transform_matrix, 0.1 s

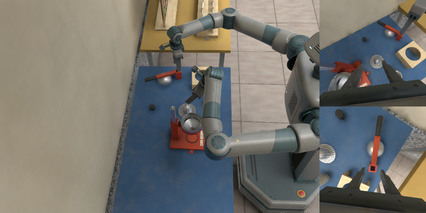R 697 -373 114, 0 0 -100, 31 -95 0, 58. L 607 -74 215, 40 -19 -89, -43 -90 0, 71. Base. Camera 579 901 1581, 12 -55 -83, -99 -6 -10
right matrix: 0.950 0.313 0.001 0.697 0.313 -0.950 0.000 -0.373 0.001 0.000 -1.000 0.114; gripper: 0.058
left matrix: 0.808 -0.430 0.404 0.607 -0.384 -0.903 -0.193 -0.074 0.448 0.001 -0.894 0.215; gripper: 0.071
base: 0.000 0.000 0.000

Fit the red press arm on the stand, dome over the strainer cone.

right matrix: 0.950 0.313 0.001 0.698 0.313 -0.950 0.000 -0.373 0.001 0.000 -1.000 0.114
left matrix: 0.786 -0.484 0.384 0.606 -0.434 -0.875 -0.215 -0.085 0.440 0.002 -0.898 0.152; gripper: 0.080
